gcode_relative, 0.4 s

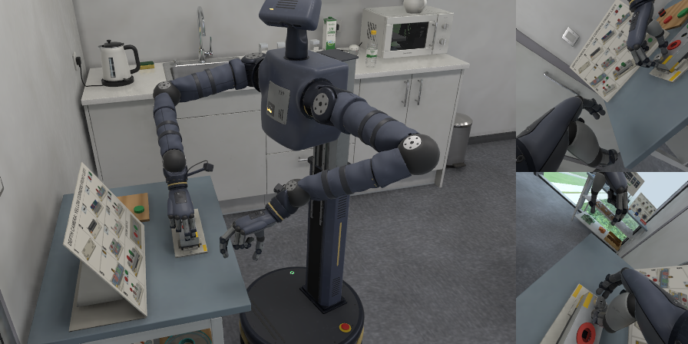R 493 89 63, 0 0 -100, 26 97 0, 27, tips 15 26 124, 24 68 125, 6 68 125, -10 41 66, -21 39 60. L 439 329 122, 34 10 -94, -89 36 -29, 66, tips 15 -6 125, 24 -87 125, 7 -87 125, -10 -40 66, -21 -39 59. Base. Camera 873 1213 897, -43 -77 -48, -87 50 -2

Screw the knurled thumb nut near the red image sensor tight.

T1 G91 G1 X-0.4 Y0.3 Z0.1 A-0.3 B-0.2 C29.0 S27.6
T2 G91 G1 X0.0 Y0.0 Z0.0 A0.0 B0.0 C0.0 S65.8
